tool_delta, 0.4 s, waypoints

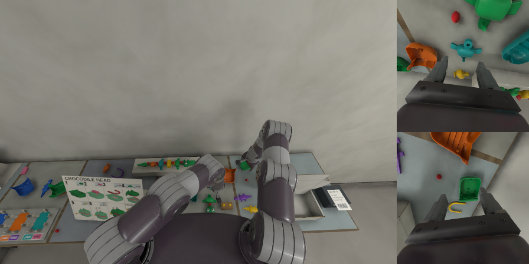R 315 895 495, 6 97 22, -48 -16 86, 75. L 90 949 397, -1 90 43, -100 0 -2, 67. Base. Head -2 49. Camera 1018, 0 76 65, 100 0 0

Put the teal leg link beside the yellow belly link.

R500500500500500500500 L505506546501500501500
